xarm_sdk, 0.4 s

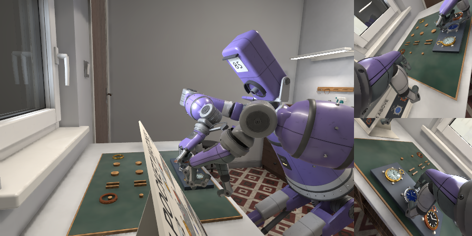R 458 0 811, 0 0 -100, 94 35 0, 27, tips 16 18 107, 16 76 108, 6 43 73, -10 40 65. L 500 280 861, 0 1 -100, -77 64 0, 34, tips 15 -13 110, 15 -80 111, 6 -43 74, -10 -41 66. Base. Camera 675 716 1114, -21 -96 -15, -98 21 3
right.set_servo_cartesian([458.4, 0.0, 810.7, -179.9, 0.1, 110.3])
right.set_gripper_position(236)
right.move_thumb(16.2, 18.2, 106.7)
right.move_index(16.0, 76.2, 108.0)
right.move_middle(6.4, 43.5, 73.1)
right.move_ring(-9.9, 40.0, 64.9)
left.set_servo_cartesian([500.2, 279.7, 860.9, 179.8, 0.3, -129.9])
left.set_gripper_position(299)
left.move_thumb(14.8, -13.1, 109.8)
left.move_index(15.1, -80.4, 110.9)
left.move_middle(6.3, -43.4, 74.0)
left.move_ring(-9.9, -40.6, 65.6)
base.move(0.0, 0.0, 0.0)

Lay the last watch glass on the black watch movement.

right.set_servo_cartesian([469.3, -11.7, 830.5, -179.9, 0.1, 110.3])
right.set_gripper_position(250)
right.move_thumb(16.2, 16.2, 106.7)
right.move_index(16.0, 77.2, 107.0)
right.move_middle(6.4, 43.1, 74.1)
right.move_ring(-9.9, 39.9, 65.8)
left.move_thumb(14.7, -13.1, 109.8)
left.move_index(15.0, -80.3, 110.9)
left.move_middle(6.3, -43.4, 74.2)
left.move_ring(-9.9, -40.6, 65.7)
base.move(0.0, -0.1, 0.0)
